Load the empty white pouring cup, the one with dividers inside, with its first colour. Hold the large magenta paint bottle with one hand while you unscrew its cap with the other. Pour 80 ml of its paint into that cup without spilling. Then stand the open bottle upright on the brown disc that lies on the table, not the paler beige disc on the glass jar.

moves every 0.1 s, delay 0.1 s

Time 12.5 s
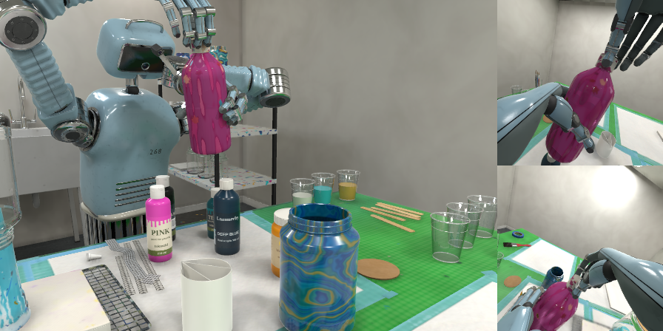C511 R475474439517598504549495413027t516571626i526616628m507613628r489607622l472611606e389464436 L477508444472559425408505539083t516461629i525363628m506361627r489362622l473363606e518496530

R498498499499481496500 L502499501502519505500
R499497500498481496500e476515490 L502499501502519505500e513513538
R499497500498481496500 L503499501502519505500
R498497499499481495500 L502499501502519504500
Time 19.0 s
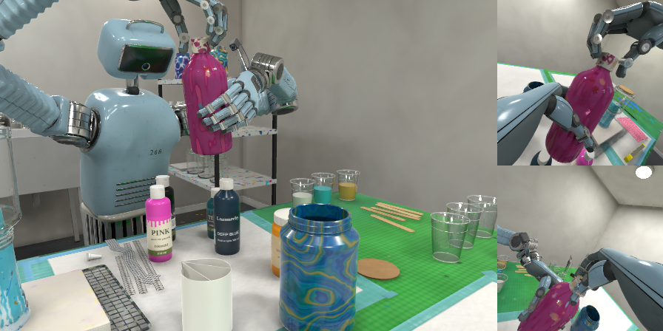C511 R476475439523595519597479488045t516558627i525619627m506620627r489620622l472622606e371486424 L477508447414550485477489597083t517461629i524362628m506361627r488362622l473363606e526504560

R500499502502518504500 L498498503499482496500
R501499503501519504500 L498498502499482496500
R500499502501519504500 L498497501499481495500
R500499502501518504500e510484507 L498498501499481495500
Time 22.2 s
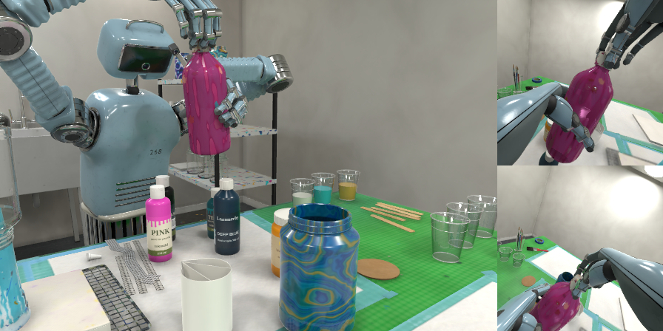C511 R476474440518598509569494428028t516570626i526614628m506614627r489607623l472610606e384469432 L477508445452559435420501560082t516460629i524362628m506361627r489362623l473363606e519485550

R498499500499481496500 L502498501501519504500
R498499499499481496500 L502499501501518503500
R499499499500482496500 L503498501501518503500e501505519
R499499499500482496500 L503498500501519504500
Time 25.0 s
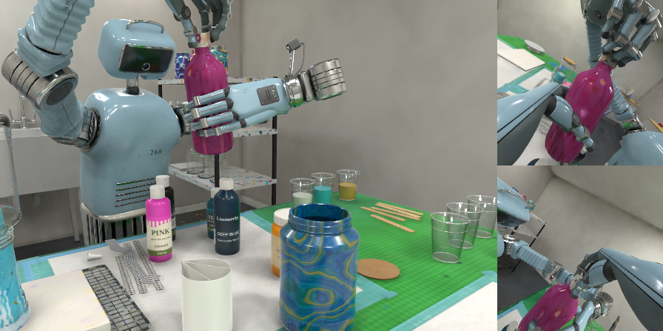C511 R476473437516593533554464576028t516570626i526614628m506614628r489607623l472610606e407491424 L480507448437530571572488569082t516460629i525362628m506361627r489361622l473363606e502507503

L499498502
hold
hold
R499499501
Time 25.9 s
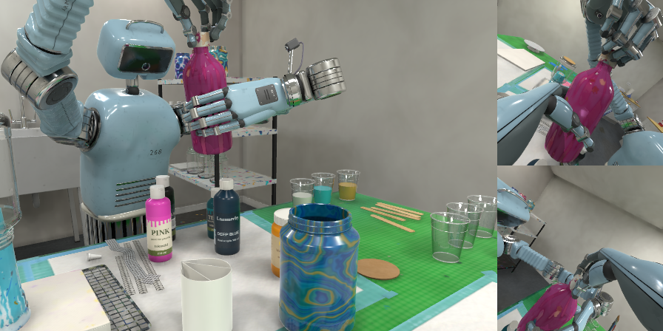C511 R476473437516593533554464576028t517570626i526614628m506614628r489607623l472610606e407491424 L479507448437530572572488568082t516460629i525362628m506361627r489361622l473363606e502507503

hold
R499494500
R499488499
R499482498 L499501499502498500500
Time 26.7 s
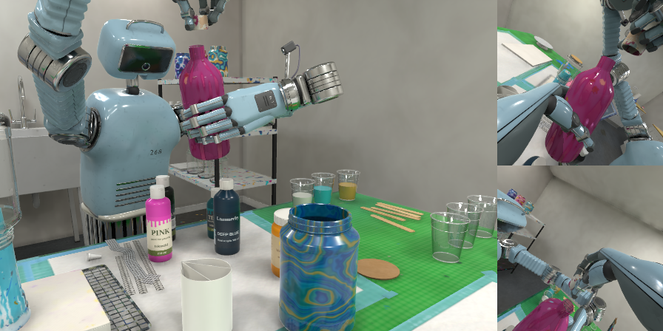C511 R476465437516593533554464576028t518570626i526615628m506614628r489607623l472610606e412483429 L477510445431524568565480573082t516460629i525362628m506361627r489361622l473363606e506509506

R496510510 L495513485512486497500e511512510
R495515513499500500500e478519485 L495512487512487497500e508511509
R494518516e476520486 L495512488512487498500e507511508
R493522518e478524486 L495512487512487498500e506509507
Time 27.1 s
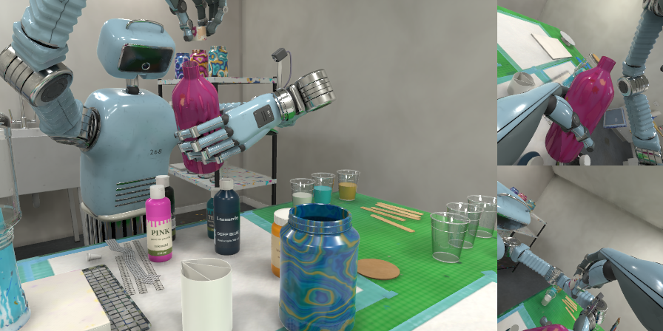C511 R474471441516593532554465576028t518570626i526615628m506614628r489607623l472610606e405490424 L475516438419515557549464579082t516460629i525362628m506361627r489361622l473363606e510515511

R493524518e482528488 L496511487512487497500e505505506
R492527519500500500500 L497510487512487497500e504501505
R490529520499500500500 L497509487512487497500e503497505
R489531520499499500500 L497510487513487497500
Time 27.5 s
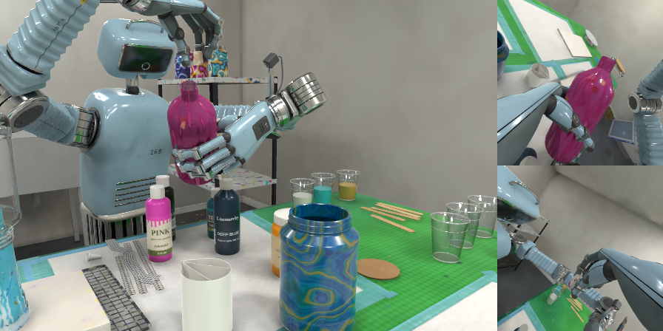C511 R471482449515594531554466577028t518570626i526615628m506614628r489607623l472610606e396501418 L473521431410509542532447579082t516460629i525362628m506361627r489361622l473363606e512517513

R488533520499499501500t500514497 L497509487513487497500
R485536520498500501500 L498509488512487497500
R482537520498500501500 L499508488512487497500
R479539518498499501500e467516500 L498508487512487498500
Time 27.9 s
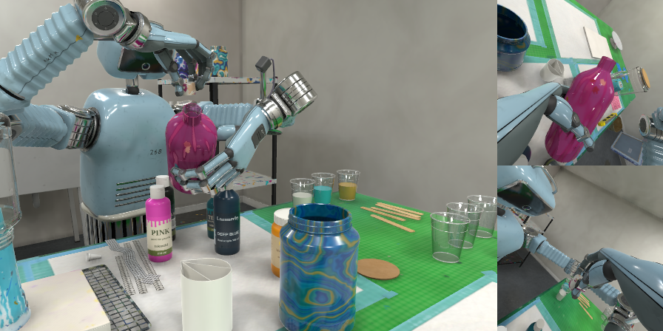C511 R465497457514595528554468578028t517570626i526614628m506614628r489607623l472610606e384510416 L472526424403506525515431571082t516460629i525362628m506361627r489361622l473363606e513515514

R477541515497499501500e463512503 L498508487512487498500
R473540511497499501500e460510506 L499508488512488497500
R469539508496499501500e464517507 L498506489511489497500
R467538503496499502500e466522508 L497508489510489498500
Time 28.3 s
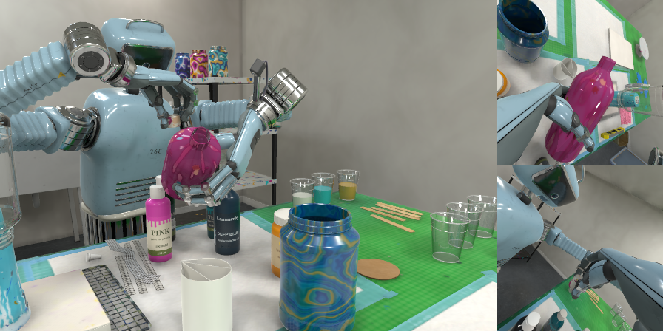C511 R454515463513596524554473580028t516570626i526614628m506614628r489607623l472610606e368516417 L471530417400506508500419559082t516460629i525362628m506361627r489361622l473363606e511512512

R466536497497500502500e463520512 L498508490509490498500
R463533493497500502500e465522514 L497507492509491498500
R461531489496499502500e463517517 L494506494508492498500
R461530484e465514519 L494509495507493498500
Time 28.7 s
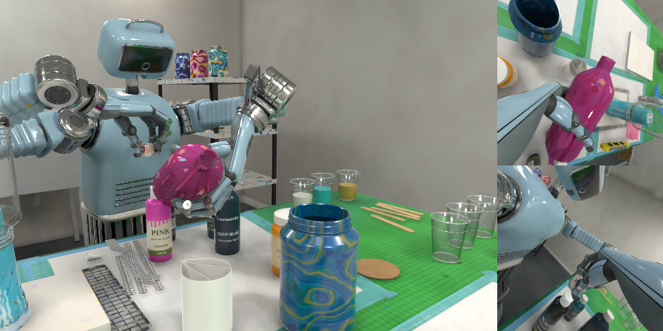C511 R439531461511597519555478581028t516570626i526614628m506614628r489607623l472610606e352525422 L470535412401508494490412546082t516460629i525362628m506361627r489361622l473363606e508509509

R462527482497499501500 L494508496506494498500
R462527480497499502500 L493509497506494499500
R462526478497499502500 L492509497506494499500
R463527476 L492510497506495499500
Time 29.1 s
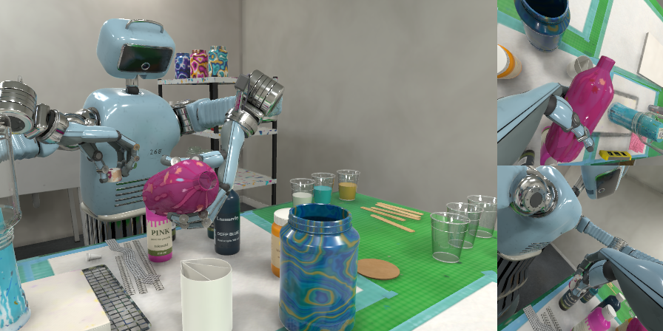C511 R422544452510598516554481582028t516570626i526614628m506614628r489607623l472610606e337533431 L467540410402511485484408536082t516460629i525362628m506361627r489361622l473363606e506508507

R464528475e483515517 L492511498505495499500
R467530476498499502500e483508516 L492513498505495498500
R470532478e488510514 L493514498505495498500
R476536482499500501500e493515512 L496515496505495499500
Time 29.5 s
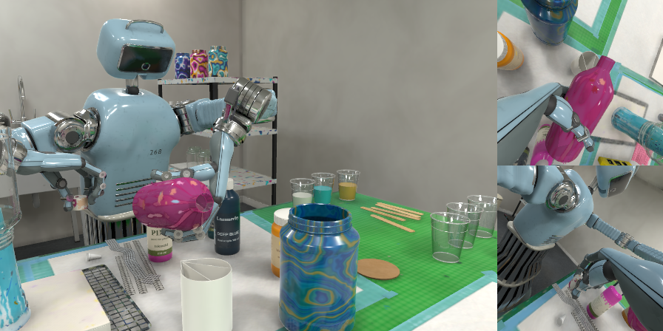C511 R407556442509599513554484583028t516570626i526614628m506614628r489607623l472610606e329541439 L464546408403514479480406527082t516460629i525362628m506361627r489361622l473363606e504508505

R483539487e496516510 L499515495505495499500
R492537493e498515508 L500509497
R497532498 L500500500501499500500
R499525500
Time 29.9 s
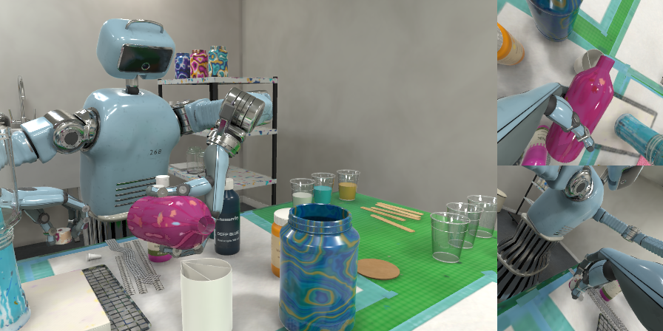C511 R401573437509599514554484582028t516570626i526614628m506614628r489607623l472610606e326548444 L463551406405516474478405521082t517460629i525362628m506360627r489361622l473363606e502509502

R500519501 L500498501
R500513501
R500508500
R500503500
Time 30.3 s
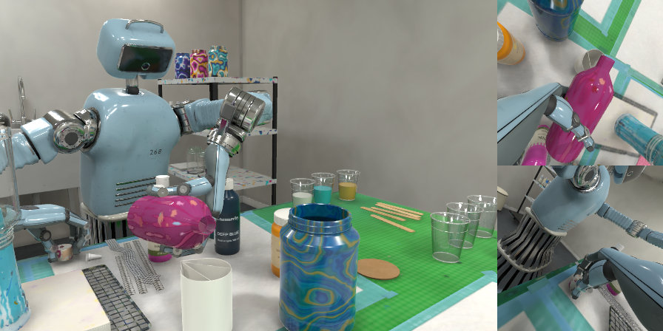C511 R401581437509599513554484583028t516570626i526614628m506614628r489607623l472610606e327552445 L463551406405516474478405520082t517460629i525362628m506360627r489361622l473363606e502509502

hold
hold
hold
hold
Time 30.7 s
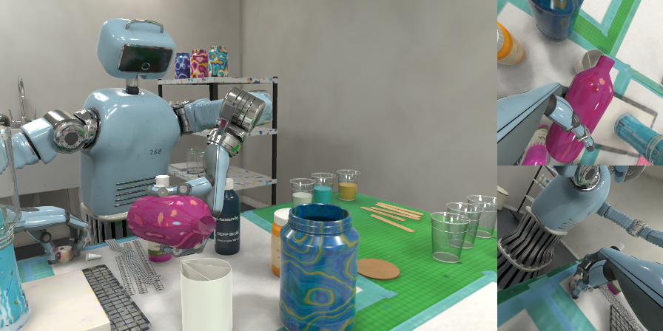C511 R401581437509599513554484583028t516570626i526614628m506614628r489607623l472610606e327552445 L463551406405516474478405520082t517460629i525362628m506360627r489361622l473363606e502509502

hold
Rt502512497i498486497 L498497501502500500500
Rt501505499i499493499m500496499 L496495501504499502500
Rt500499500i500501500m500501500 L493493498506496505500
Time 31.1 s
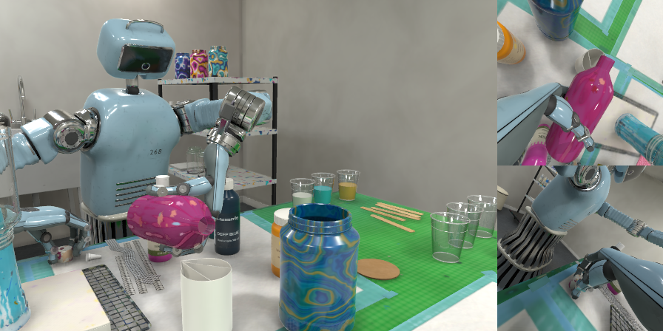C511 R401581437509599513554484583028t517570626i525614628m506614628r489607623l472610606e327552445 L463551406405516474479404518082t517460629i525362628m506360627r489361622l473363606e501509502

Rt500498500i500503500m500503500r500503500l500503500 L492492496509493507500
Rt500496500i500504500m500504500r500505500l500505500 L494491495509493507500
R500499501t500485501i500512499m500511500r500515501l500518500 L496490496507495506500
R500495501t499480501i499516499m500514500r500515501 L498491498504497504500
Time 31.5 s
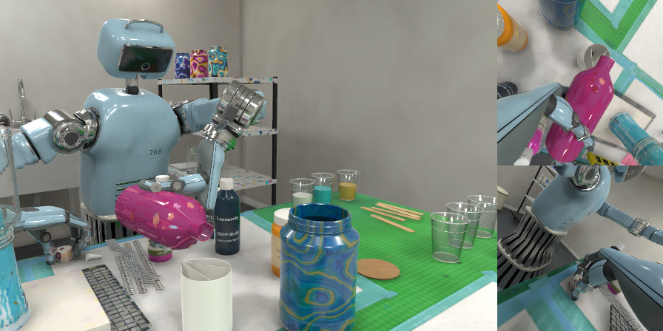C511 R401581437509599513554484583036t517566627i526618628m506618628r489611623l472614606e327552445 L460548404406510467487401505082t517460629i525362628m506360627r489361622l473363606e496509497

R500490501t499485501i499510499m500510499r500514500l501511499 L499493499503499503500
R500481501t500494500i499501500m500502499r500508499l500506499 L500494500502500502500
R500473500i500496500 L500496501501500501500
R500467501t500501500
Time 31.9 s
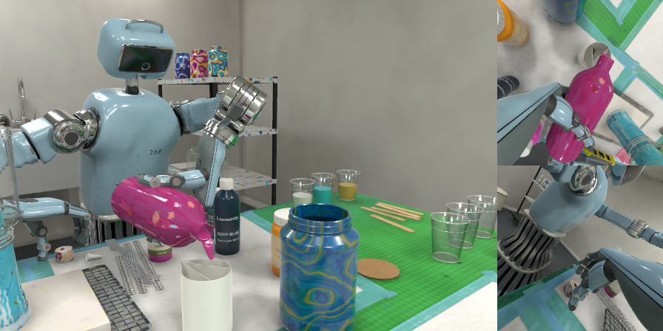C511 R401575437509599513554484583063t516550628i525629627m506629627r489627623l472629606e327551445 L460545403406507466492400500082t517460629i525361628m506360627r489361622l473363606e491509494

R500464501e499481493 L500498501500500500500
R500464501
R500467501
R500473501
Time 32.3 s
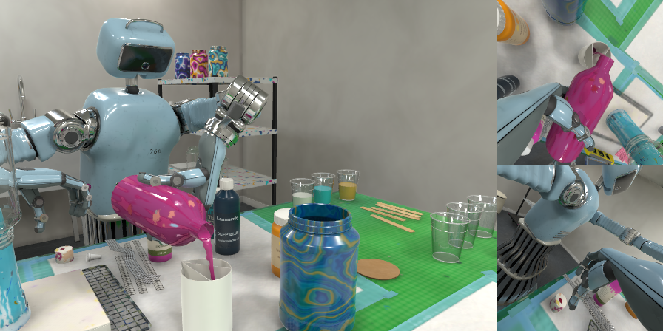C511 R401560437509599513554485583060t516551628i525627627m506628627r489628623l472631606e327543442 L460545403406507466492400500082t517460629i525361628m506360627r489361622l473363606e491508494

R500479501
R500486501
R500492501
R500496500
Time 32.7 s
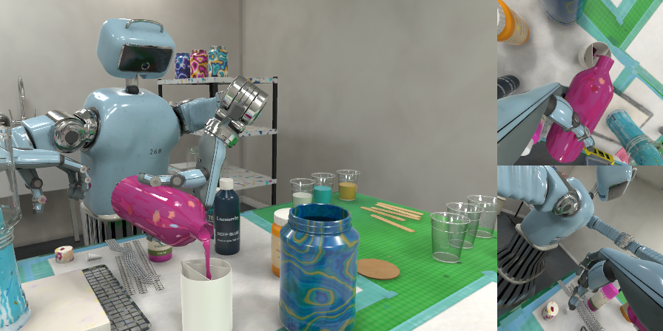C511 R401552437509599513554484583060t516551628i525627627m506628627r489628623l472631606e327539440 L460545403406507466492400500082t517460629i525361628m506360627r489361622l473363606e491508494

hold
hold
hold
hold
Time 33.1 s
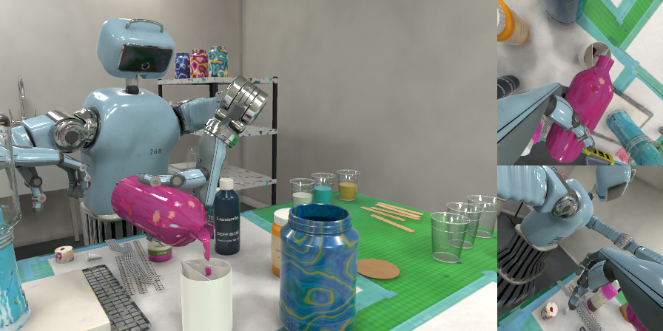C511 R401551437509599513554484583060t516551628i525627627m506628627r489628623l472631606e328539439 L460545403406507466492400500082t517460629i525361628m506360627r489361622l473363606e491508494

hold
L501498501
hold
hold
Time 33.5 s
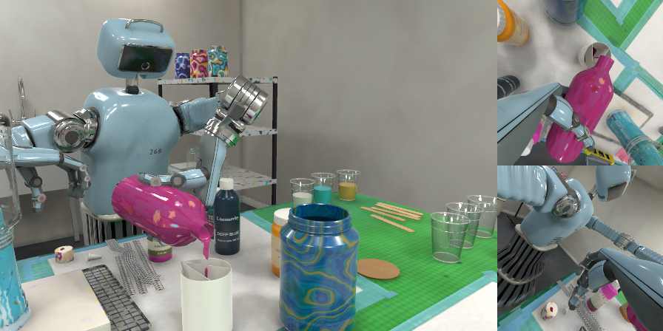C511 R401551437509599513554484583060t516551628i525627627m506628627r489628623l472631606e328539439 L460545403406507466492400500082t517460629i525361628m506360627r489361622l473363606e491508494

hold
hold
hold
hold
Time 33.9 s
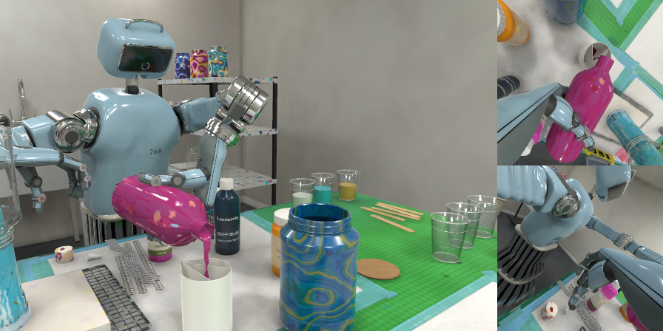C511 R401551437509599513554484583060t516551628i525627627m506628627r489628623l472631606e328539439 L460545403406507466492400500082t517460629i525361628m506360627r489361622l473363606e491508494

hold
hold
hold
hold
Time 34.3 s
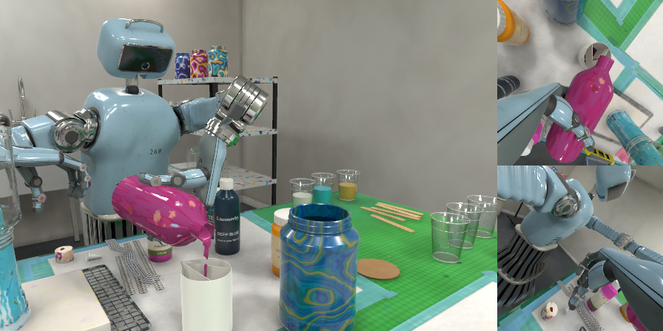C511 R401551437509599513554484583060t516551628i525627627m506628627r489628623l472631606e328539439 L460545403406507466492400500082t517460629i525361628m506360627r489361622l473363606e491508494

hold
hold
hold
hold
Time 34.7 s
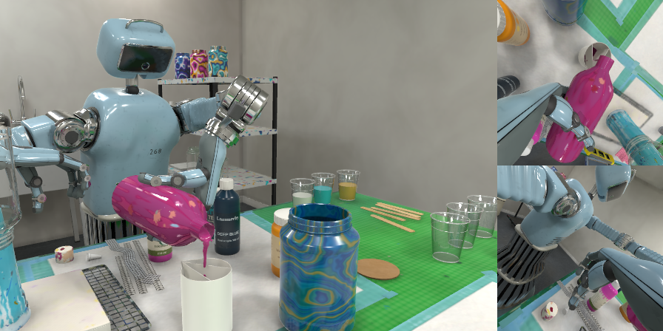C511 R401551437509599513554484583060t516551628i525627627m506628627r489628623l472631606e328539439 L460545403406507466492400500082t517460629i525361628m506360627r489361622l473363606e491508494

hold
hold
hold
hold
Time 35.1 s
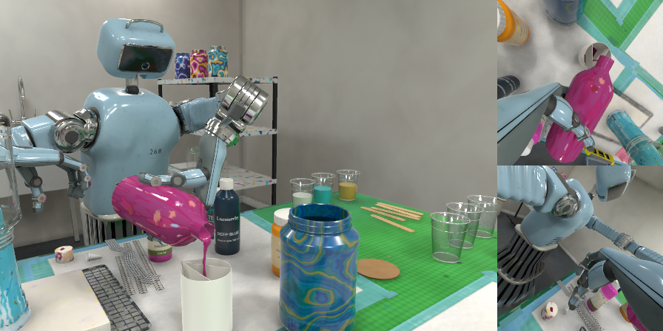C511 R401551437509599513554484583060t516551628i525627627m506628627r489628623l472631606e328539439 L460545403406507466492400500082t517460629i525361628m506360627r489361622l473363606e491508494

hold
hold
hold
hold
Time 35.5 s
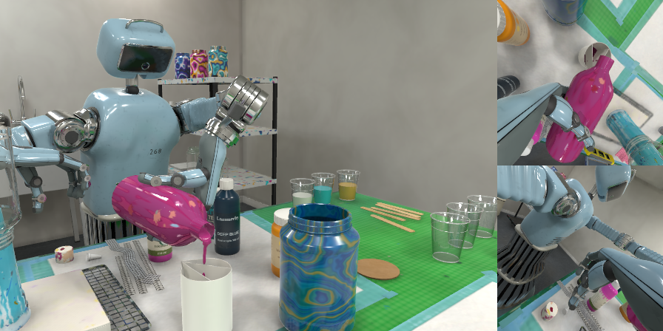C511 R401551437509599513554484583060t516551628i525627627m506628627r489628623l472631606e328539439 L460545403406507466492400500082t517460629i525361628m506360627r489361622l473363606e491508494

L500498501500500500500
L500497501501500501500
L500497500
L500497500
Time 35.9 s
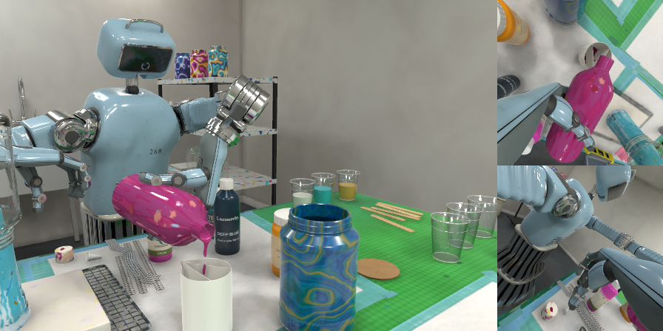C511 R401551437509599513554484583060t516551628i525627627m506628627r489628623l472631606e328539439 L460544403406506466494400499082t517460629i525361628m506360627r489361622l473363606e490508494

L500497501501500500500
hold
hold
hold
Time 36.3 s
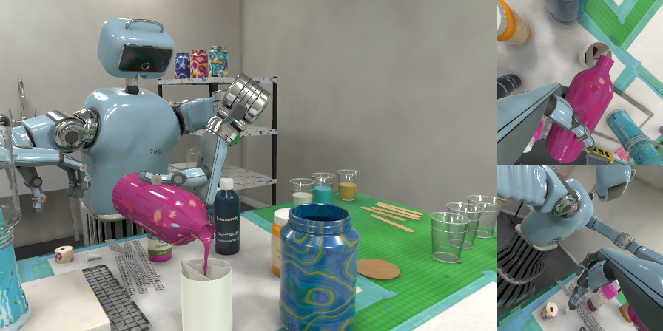C511 R401551437509599513554484583060t516551628i525627627m506628627r489628623l472631606e328539439 L460544403406506466494400498082t517460629i525361628m506360627r489361622l473363606e489508493

L500499501
hold
hold
hold
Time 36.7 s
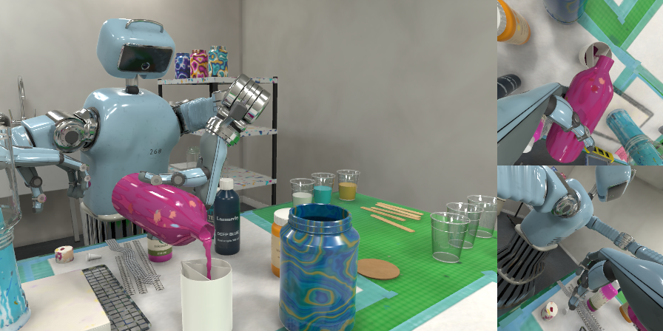C511 R401551437509599513554484583060t516551628i525627627m506628627r489628623l472631606e328539439 L460544403406506466494400498082t517460629i525361628m506360627r489361622l473363606e489508493

hold
hold
hold
hold
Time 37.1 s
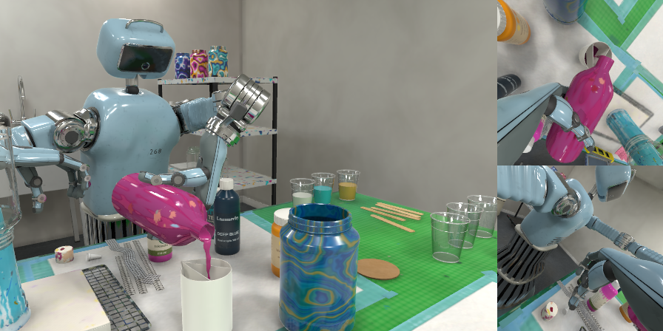C511 R401551437509599513554484583060t516551628i525627627m506628627r489628623l472631606e328539439 L460544403406506466494400498082t517460629i525361628m506360627r489361622l473363606e489508493

hold
hold
hold
hold
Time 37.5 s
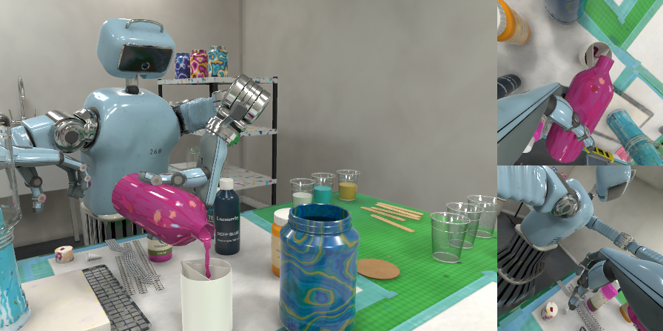C511 R401551437509599513554484583060t516551628i525627627m506628627r489628623l472631606e328539439 L460544403406506466494400498082t517460629i525361628m506360627r489361622l473363606e489508493

hold
hold
hold
hold
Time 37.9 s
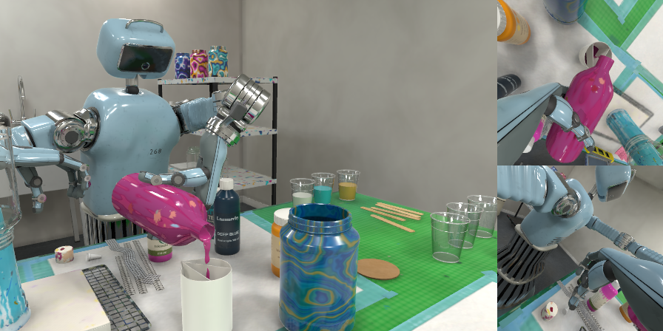C511 R401551437509599513554484583060t516551628i525627627m506628627r489628623l472631606e328539439 L460544403406506466494400498082t517460629i525361628m506360627r489361622l473363606e489508493

L500499501499500499500
L499505501495500496500
L499511502491500492500e526497517
L500512503489500489500e526494519
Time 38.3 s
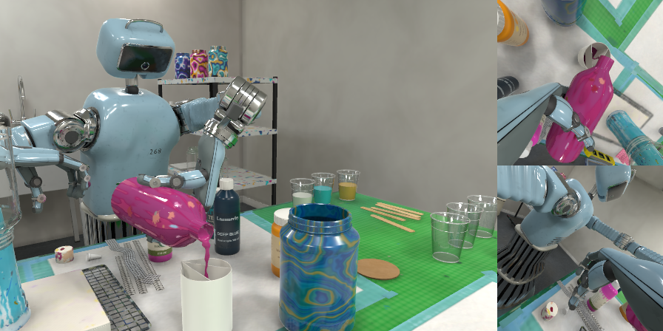C511 R401551436509599513554484583060t516551628i525627627m506628627r489628623l472631606e328539439 L460546403406509466490401503082t517460629i525361628m506360627r489361622l473363606e491509495

L500508502487500488500e522492518
R499499501 L500502501487500487500e517490517
L501497501487500487500
L502492499487500487500
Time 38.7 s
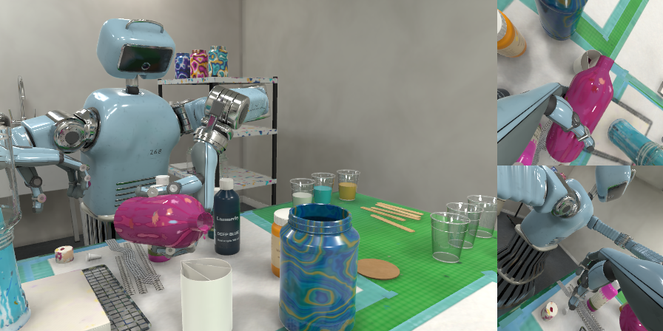C511 R401551437509599513554484583060t516551628i525627627m506628627r489628623l472631606e328539439 L460550403409519463472407521082t517460629i525361628m506360627r489361622l473363606e501506503

L503489498488500488500e504481509
L503488498490500491500e502483507
L502491499493500493500
R500500501
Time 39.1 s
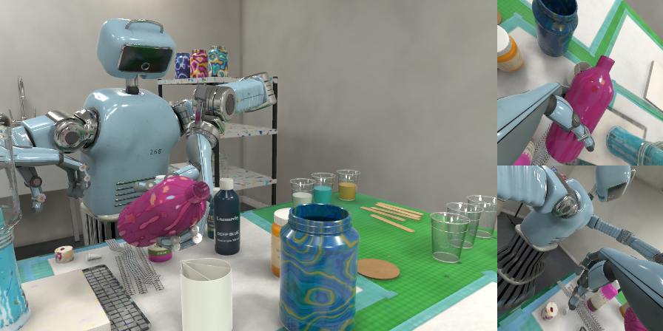C511 R401551437509599513554484583060t516551628i525627627m506628627r489628623l472631606e328539439 L461547402413527459457417537082t517460629i525361628m506360627r489361622l473363606e504499507

L501498500499500499500
hold
hold
hold
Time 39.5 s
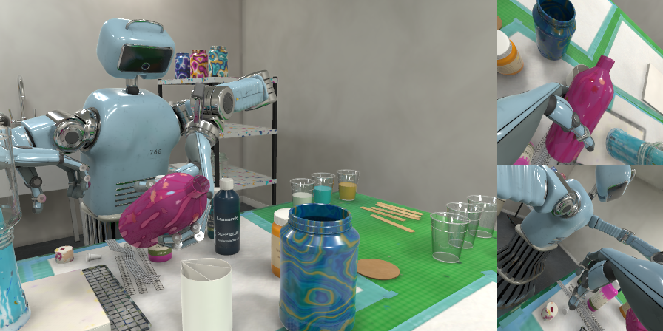C511 R401551437509599513554484583060t516551628i525627627m506628627r489628623l472631606e327539439 L461547401413528459455419538082t517460629i525361628m506360627r489361622l473363606e504498508

hold
hold
hold
hold
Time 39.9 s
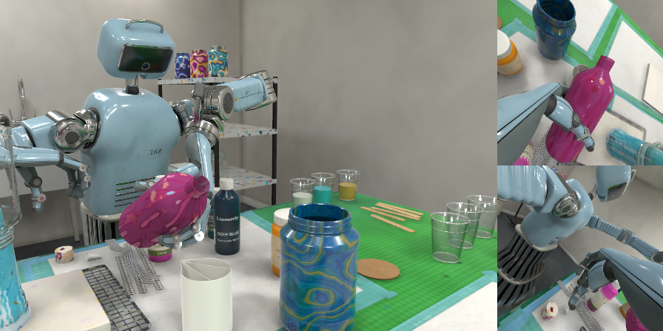C511 R401551437509599513554484583060t516551628i525627627m506628627r489628623l472631606e327539439 L461547401413528459455419538082t517460629i525361628m506360627r489361622l473363606e504498508

hold
hold
hold
hold
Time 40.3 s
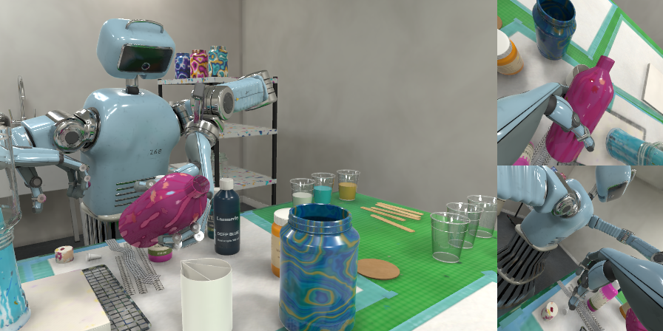C511 R401551437509599513554484583060t516551628i525627627m506628627r489628623l472631606e327539439 L461547401413528459455419538082t517460629i525361628m506360627r489361622l473363606e504498508

L504496503
L510492505499500499500
L521487509497500497500
L530482511496499495500
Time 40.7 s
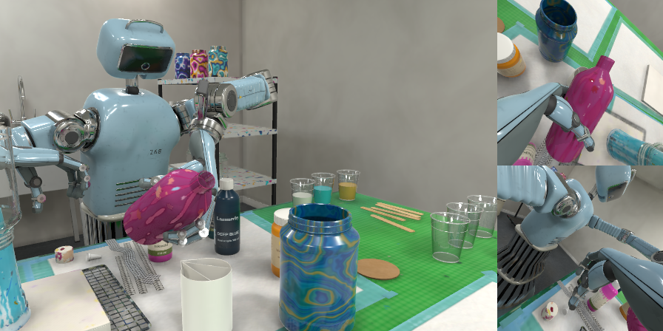C511 R401551437509599513554484583060t516551628i525627627m506628627r489628623l472631606e327539439 L464545403414529458454420539082t517460629i525361628m506360627r489361622l473363606e505497509

L537479513494499494500
L541476514493499493500e515487529
L544477515493499491500e514489529
L544477514492499491500e514493528
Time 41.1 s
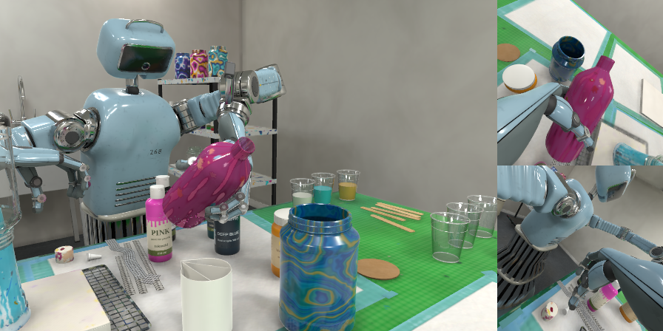C511 R401551437509599513554484583060t516551628i525627627m506628627r489628623l472631606e327539439 L481536408418533454446429546082t517460629i525362628m506361627r489361622l473363606e512493520

L545480512491498491500
L546480511490498490500
L546484511491498489500
L547487511490498489500
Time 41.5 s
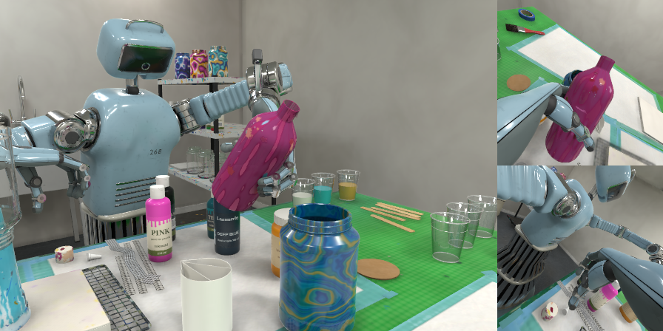C511 R401551437509599513554484583060t516551628i525627627m506628627r489628623l472631606e327539439 L502528413425538447435446553082t517460629i525362628m506361627r489361622l473363606e517491532

L548491511490498490500e509505522
L548495511490498490500e509507521
L548500511490498489500e508512520
L548504511490498489500e508514517
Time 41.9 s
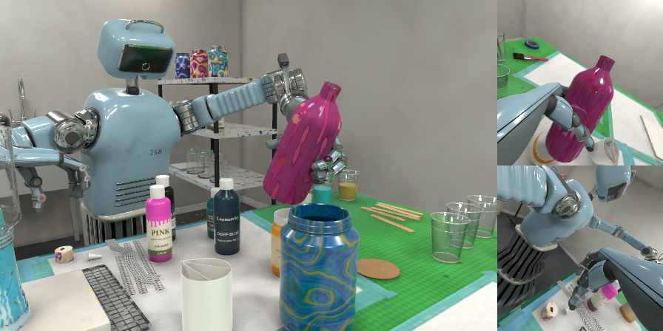C511 R401551437509599513554484583060t516551628i525627627m506628627r489628623l472631606e327539439 L524526417433542439426466558082t517460629i525362628m506361627r489361622l473363606e521494542

L547509512490498490500e507515516
L545515512491498490500e507519512
L543520513491498491500e506519510
L540525513492498492500
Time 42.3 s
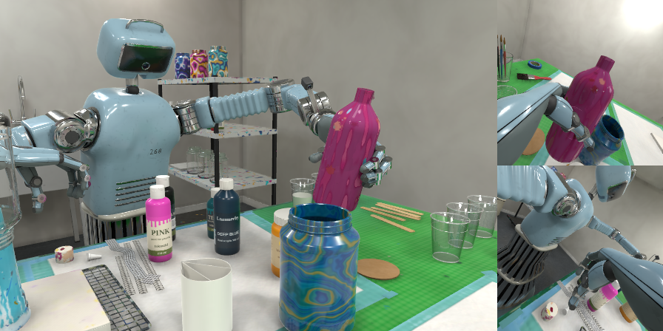C511 R401551437509599513554484583060t516551628i525627627m506628627r489628623l472631606e327539439 L545531422441542431421487560082t517460629i525362628m506361627r489361622l473363606e525502549

L536530512492498492500
L531532511493498492500
L521535508494499494500
L513535505495499496500
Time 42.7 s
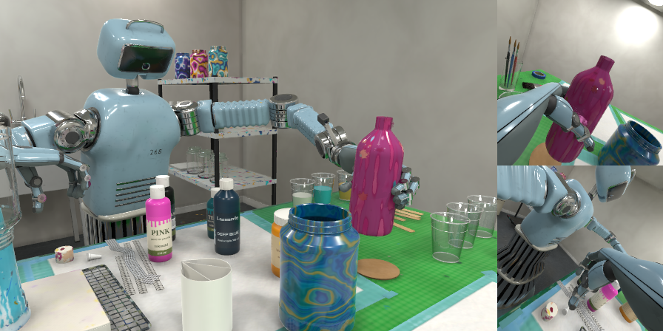C511 R401551437509599513554484583060t516551628i525627627m506628627r489628623l472631606e327539439 L560546427448541425419503559082t517460629i525362628m506361627r489361622l473363606e527513552

L507532503
L503527502499499499500
L500520500
L499517500e498517498
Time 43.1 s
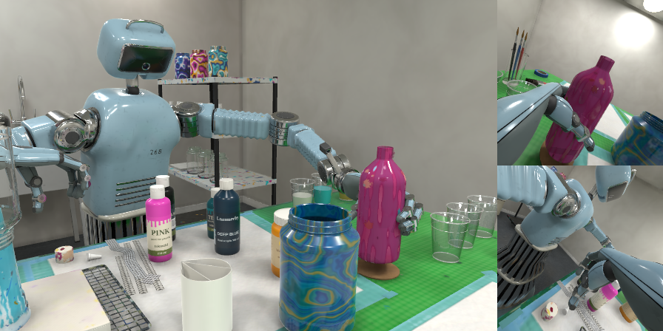C511 R401551437509599513554484583060t516551628i525627627m506628627r489628623l472631606e327539439 L562560428449540423419508558082t517460629i525362628m506361627r489361622l473363606e527527552

L500510501
L500506501
L500501500
hold
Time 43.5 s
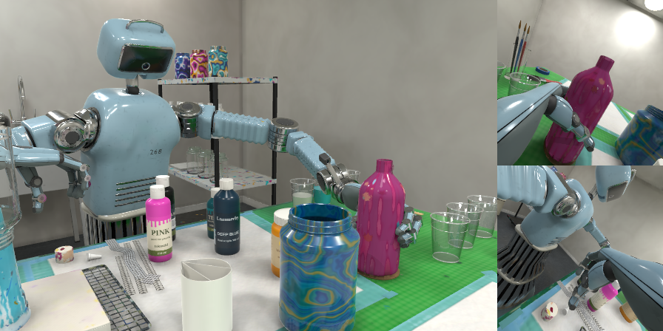C511 R401551437509599513554484583060t516551628i525627627m506628627r489628623l472631606e327539439 L562565428449540423419508558082t517460629i525362628m506361627r489361622l473363606e526532551

hold
hold
hold
hold
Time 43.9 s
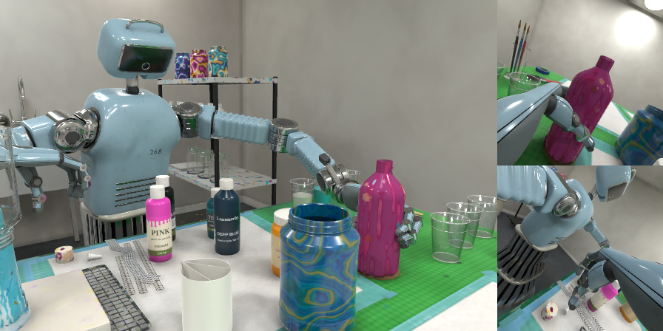C511 R401551437509599513554484583060t516551628i525627627m506628627r489628623l472631606e327539439 L562565428449540423419508558082t517460629i525362628m506361627r489361622l473363606e526532551

hold
L500498501
hold
hold
